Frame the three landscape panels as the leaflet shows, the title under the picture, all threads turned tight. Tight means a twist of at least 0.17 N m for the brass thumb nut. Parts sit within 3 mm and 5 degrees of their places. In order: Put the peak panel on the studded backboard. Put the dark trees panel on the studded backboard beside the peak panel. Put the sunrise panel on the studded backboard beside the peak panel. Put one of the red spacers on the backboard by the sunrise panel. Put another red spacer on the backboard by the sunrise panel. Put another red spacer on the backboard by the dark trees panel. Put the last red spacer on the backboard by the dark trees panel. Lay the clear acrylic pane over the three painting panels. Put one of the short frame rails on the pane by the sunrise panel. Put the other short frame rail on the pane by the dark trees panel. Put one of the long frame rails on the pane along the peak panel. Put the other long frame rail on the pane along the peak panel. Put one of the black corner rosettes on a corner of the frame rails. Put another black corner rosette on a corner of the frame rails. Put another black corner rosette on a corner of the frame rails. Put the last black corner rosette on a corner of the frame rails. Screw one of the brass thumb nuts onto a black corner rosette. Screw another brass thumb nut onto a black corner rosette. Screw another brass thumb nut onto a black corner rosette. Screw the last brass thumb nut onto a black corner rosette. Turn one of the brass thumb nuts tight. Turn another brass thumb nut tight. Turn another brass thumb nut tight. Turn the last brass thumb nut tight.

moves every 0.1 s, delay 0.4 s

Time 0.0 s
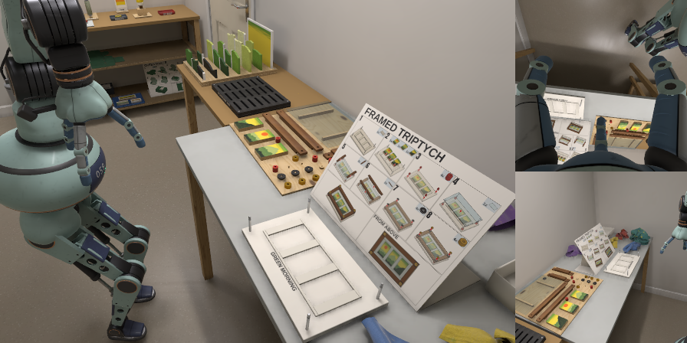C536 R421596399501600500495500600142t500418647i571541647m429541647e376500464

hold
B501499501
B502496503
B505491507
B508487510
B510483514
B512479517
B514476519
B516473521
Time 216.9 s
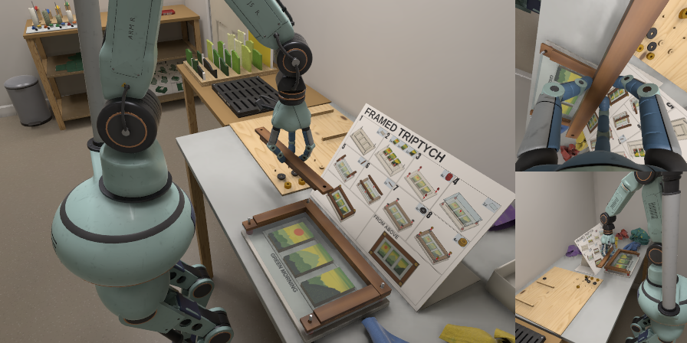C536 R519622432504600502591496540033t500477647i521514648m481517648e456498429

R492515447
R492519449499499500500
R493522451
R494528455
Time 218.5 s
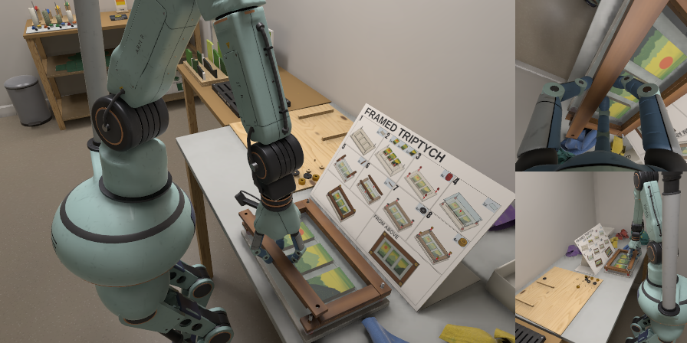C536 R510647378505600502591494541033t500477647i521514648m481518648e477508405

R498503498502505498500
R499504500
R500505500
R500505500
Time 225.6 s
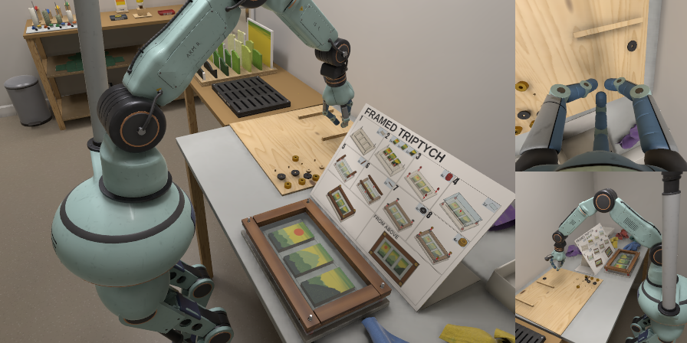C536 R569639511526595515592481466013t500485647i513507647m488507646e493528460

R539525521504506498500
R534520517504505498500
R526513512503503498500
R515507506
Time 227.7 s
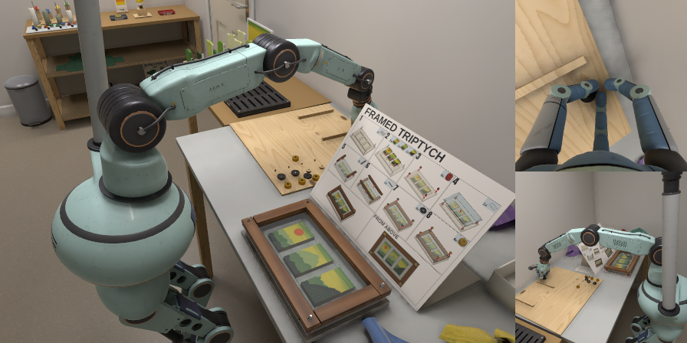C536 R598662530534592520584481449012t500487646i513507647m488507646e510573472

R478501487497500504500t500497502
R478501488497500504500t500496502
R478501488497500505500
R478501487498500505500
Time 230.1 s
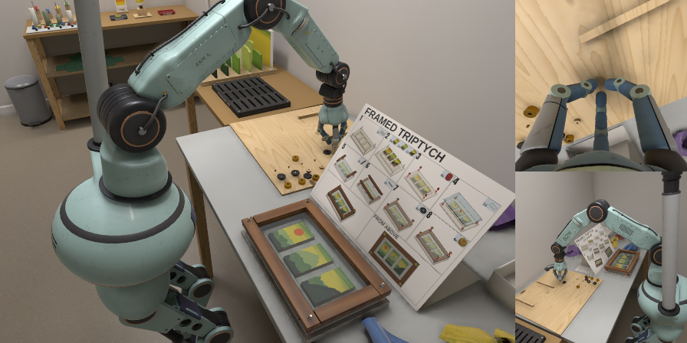C536 R563657509514599508586492450013t500486647i513507647m488507646e499540465

R474493477501510502500i510506500m490506500
R467496471501515503500
R464497468500517504500
R463498467499518505500
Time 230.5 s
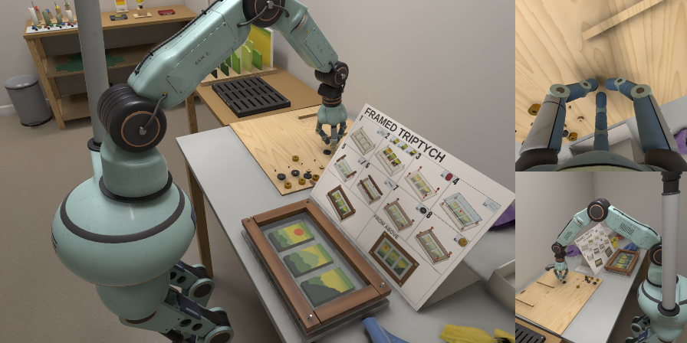C536 R561656507513599508585493447019t500482647i515508647m485509647e499539465

R463499468499518505500
R463500468499517505500
R463501468498517505500
R464502468498517505500
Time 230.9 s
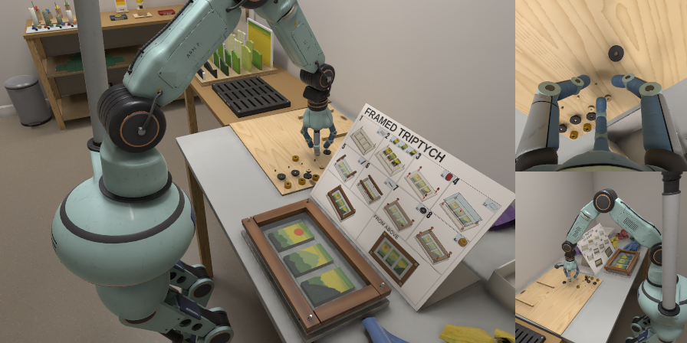C536 R546654495511599506571497430038t500473647i523513647m477513646e493528459

R467502470498516504500
R471503474498513504500
R480503483499508503500
R488504489499504501500
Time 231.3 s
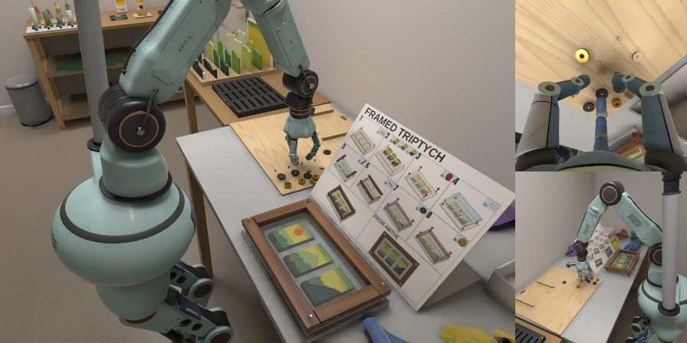C536 R529654480505600503550500413038t500473647i523513647m477514646e487520454

R494503494
R497502498
R499501500500500501500
hold
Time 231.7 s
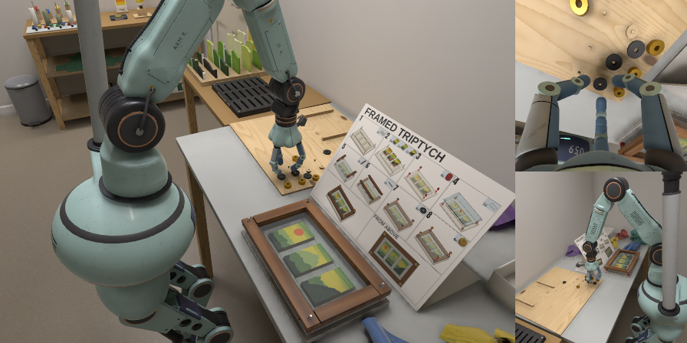C536 R518656470501600501535500406038t500473647i523514647m477514646e484516450

hold
hold
R500504500
R500508500
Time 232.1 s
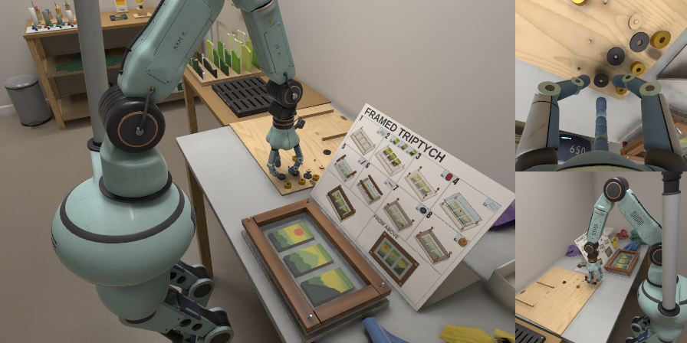C536 R517656469500600500534500406038t500473647i523514647m477514646e484516450

R500511500
R500512500
R500509500
R500505500
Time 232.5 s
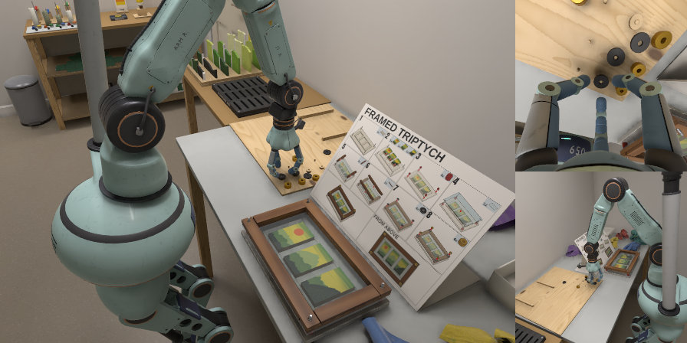C536 R517658469500600500534500406038t500473647i523514647m477514646e485517450

R500502500
hold
hold
Rt500506500i495497500m504498500
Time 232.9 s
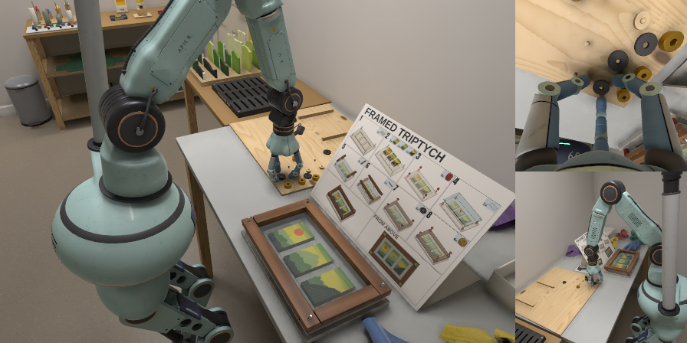C536 R517662469500600500534500406038t500473647i523514647m477514646e488520452

hold
Rt500506500m504497500
Rt500506500i495497500m504497500
Rt500506500i495497500m504497500
Rt500506500i495497500m504498500
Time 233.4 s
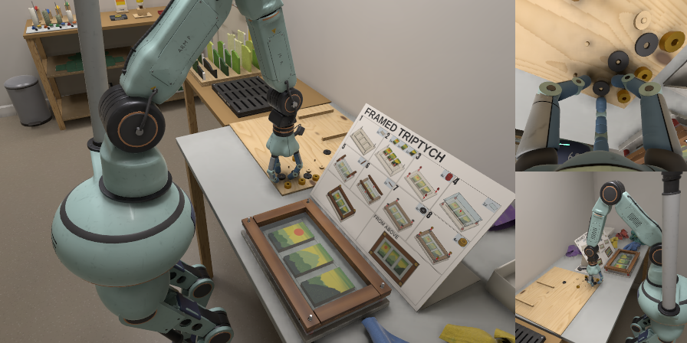C536 R517662469500600500534500406034t500476647i521512647m478513647e488520452

Rt500502499i497499499m502499499
Rt500505497i493496496m506497497
R500500500t500507496i491495495m509495496
R500496500m509495496
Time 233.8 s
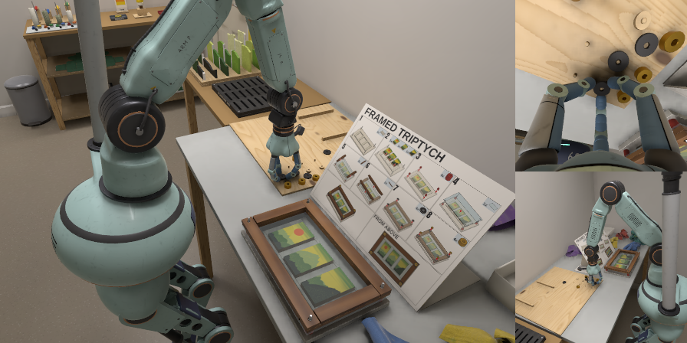C536 R517662470500600500534500406023t500482648i517510648m482510647e488520452

R500492500
R500491500
R500493500
R500496500
R500498500
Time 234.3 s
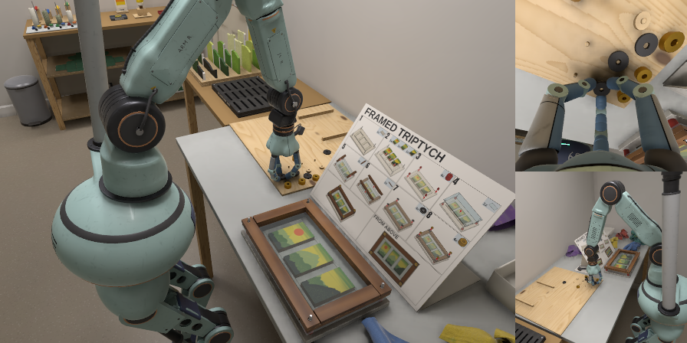C536 R517662470500600500534500406021t500483647i516509647m483510647e488519452

R500499500
hold
hold
R501488496
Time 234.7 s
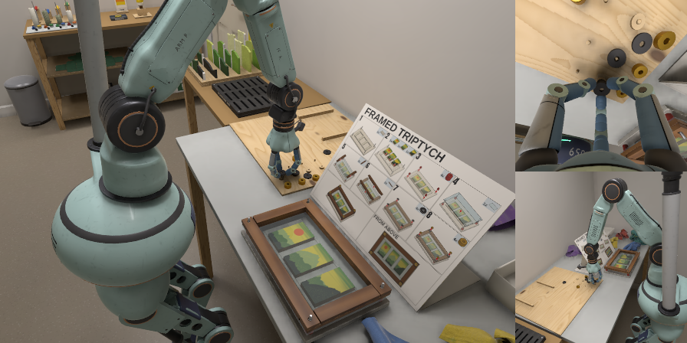C536 R517658470500600500534500406021t500483647i516509647m483510647e486517451

R503476491
R507471479
R512473468
R516478460
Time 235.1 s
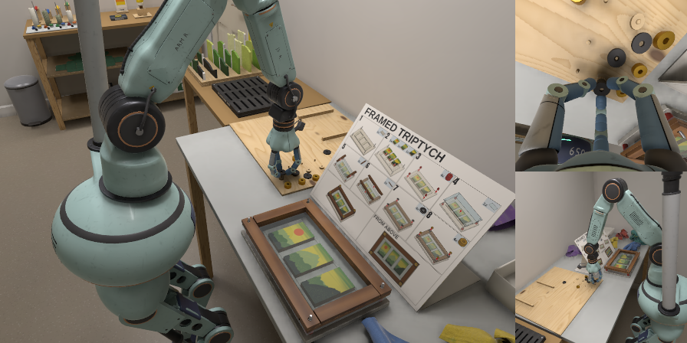C536 R517658469500600500534500406021t500483647i516509647m483510647e485517451

R517484456
R517490455
R517494456
R516498459
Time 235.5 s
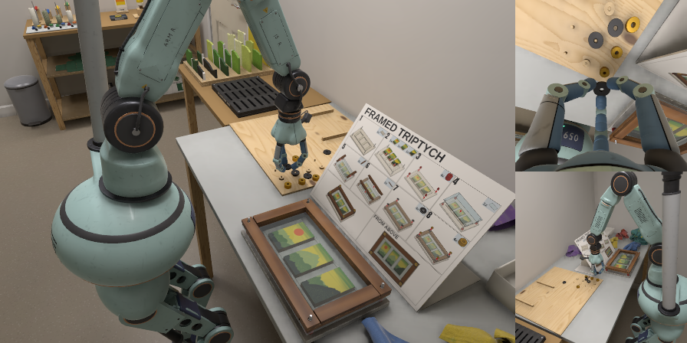C536 R521646459500600501534500406021t500483647i516509647m483510647e479510443

R513501464
R509502474
R506503484i491497496m509494495
R503503493
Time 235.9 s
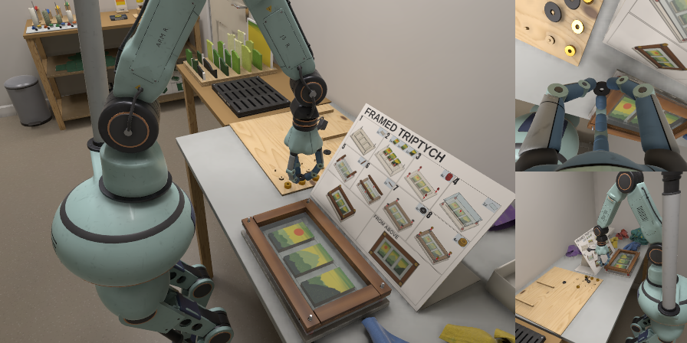C536 R529642439500600501534501406021t500483647i516509647m483510647e479508433

R501502498
Rt500504498i494498497m506496497
hold
R500500500
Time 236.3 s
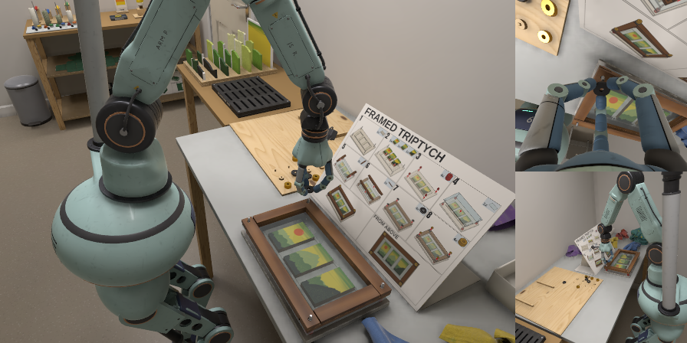C536 R532643429500600501534500406021t500483647i516509647m483510646e482509429

Ri495497498
R500501500
R500506500
R500511500
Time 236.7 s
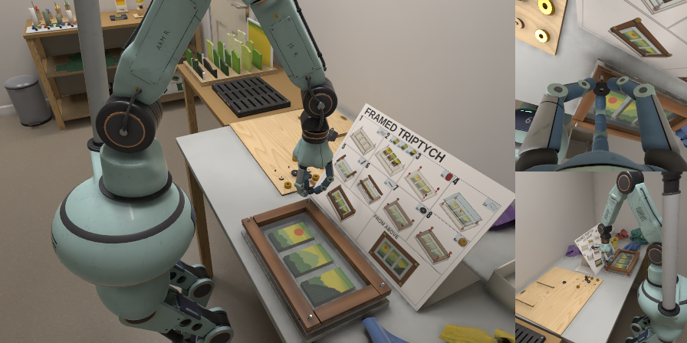C536 R532643429500600500534500406022t500482646i516510646m482509646e482510429

R500513500
R500512500
R500510500
R500509500
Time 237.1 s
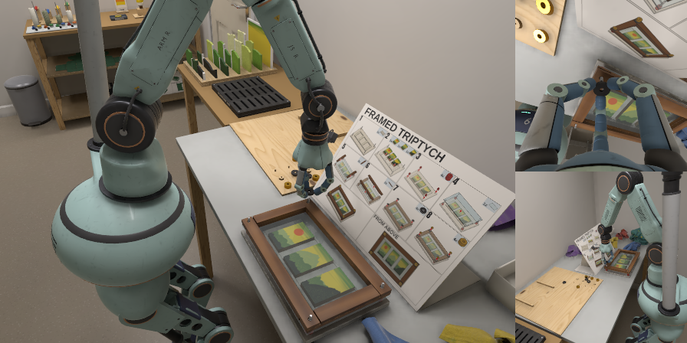C536 R532645429500600500534500406022t500482646i516510647m482509646e483510429

R500507500
R500504500
hold
hold
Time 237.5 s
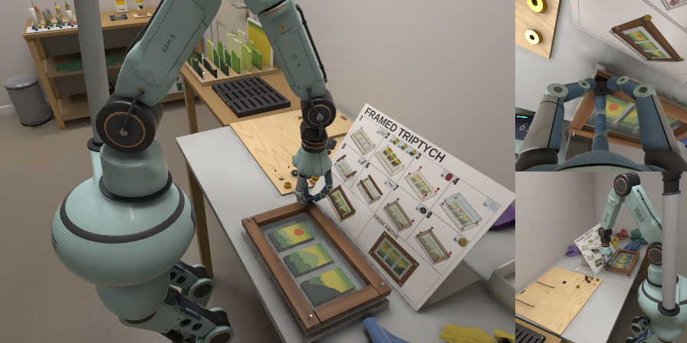C536 R532650429500600500534500406022t500482646i516510647m482509646e487513429

Rm507497497
hold
hold
Rt500502500i497498499m504498499
Rt500499500i499500500m500499500
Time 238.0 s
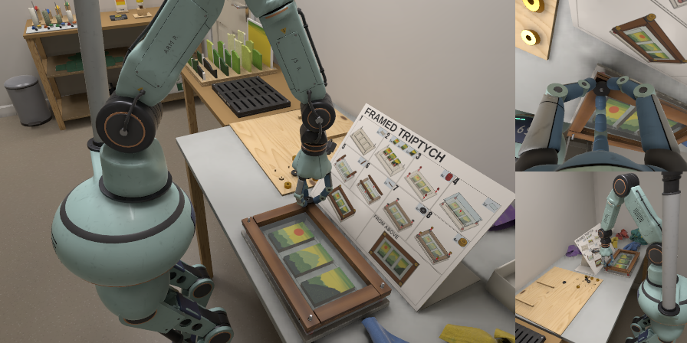C536 R532651429500600500534500406022t500482646i516510646m482509646e488514429

Rt500498500i502501500m498501500
Rt500496500i504502500m496502500
Rt500493500i506504500m494504500
Ri505503500m494504500
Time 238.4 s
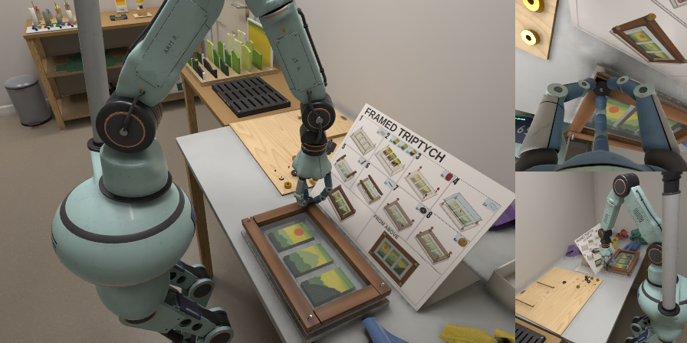C536 R532651429500600500534500406022t500482647i516510647m483510646e488514429

Rm495504500
Rm496503500
R500497500m499501500
R500491500m501499500
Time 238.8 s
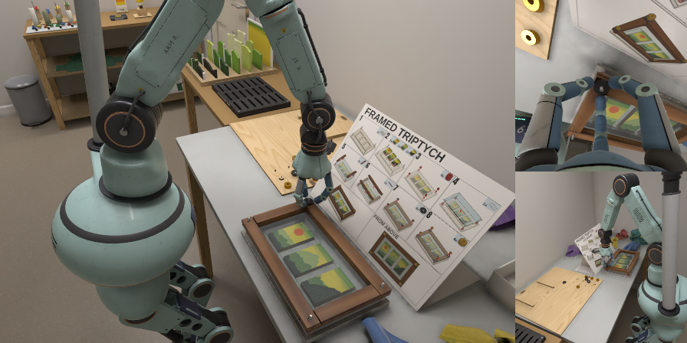C536 R532651429500600500534500406030t500478647i520512647m479511646e488514429

R500488500m503498500
R500488500
R500492500
hold
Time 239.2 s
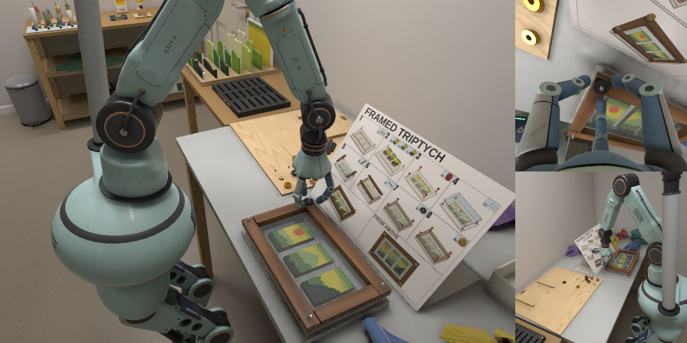C536 R532651429500600500534500406039t500474647i523513647m474515646e488514429

hold
hold
R493497508500498500500t500499500i501500500m499500500
R486495519500495500500
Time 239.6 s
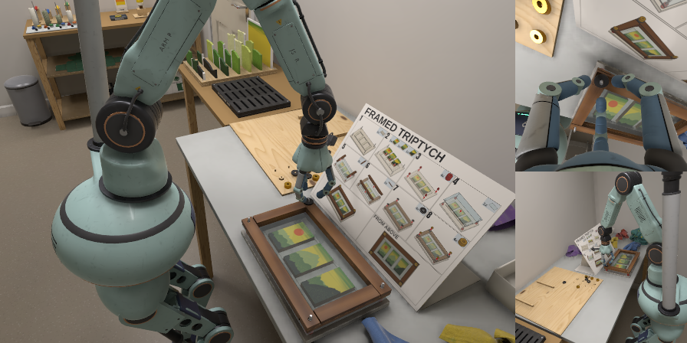C536 R532646429500600500534500406037t500474647i523513647m477513646e484511429

R482496531500490500500
R481499541500486500500
R485502548500485500500
R491504549501485501500
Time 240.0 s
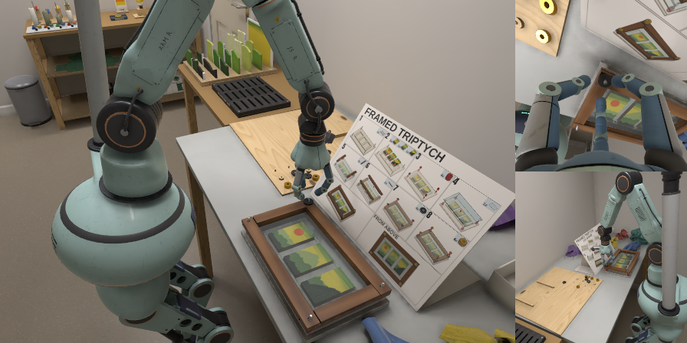C536 R530645431500600500536500407038t500473647i523513647m477513646e483511429

R499507549501485501500
R505511548501485500500
R509515543501485500500
R511518535501487500500
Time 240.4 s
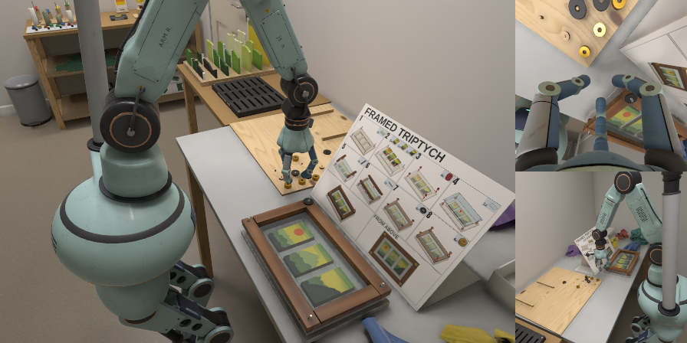C536 R523645450501600500555499416038t500473647i523513647m476513646e479509436

R510518522501491500500
R507516511500495500500
R503510504
hold
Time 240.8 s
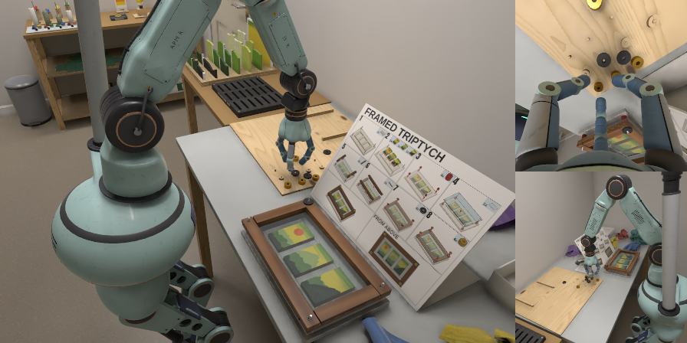C536 R526650469500600500572500431038t500473647i523513647m476513646e483514446

R500501500
hold
hold
hold
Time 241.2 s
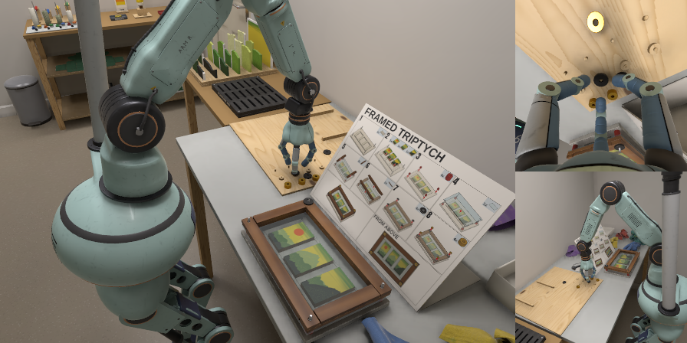C536 R528656474500600500577500436038t500473647i523513647m476513646e488520452

R499504500501500500500
R499509500
R500512500
R500512500
R500509500
R500506500
